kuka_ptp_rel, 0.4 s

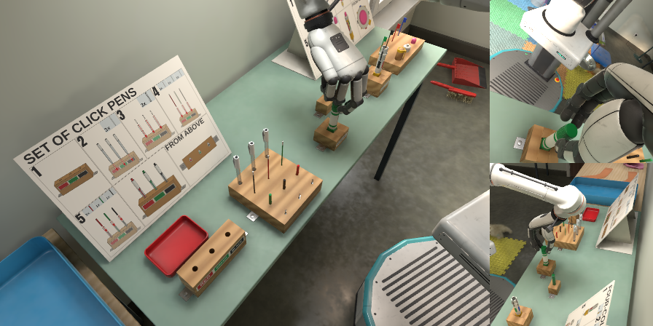R joints -23 36 67 -47 145 139, 546 236 145, 0 -1 -100, -99 -12 0, 28, tips 22 42 177, 34 91 178, 9 91 178, -14 57 94, -30 56 84. Torso joints 423. Camera 55 743 733, 57 -26 -78, -47 -88 -5

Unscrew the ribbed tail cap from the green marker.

PTP_REL {A1 1.87, A2 -1.16, A3 1.86, A4 8.54, A5 -5.30, A6 11.62}
GRIP(27.8)
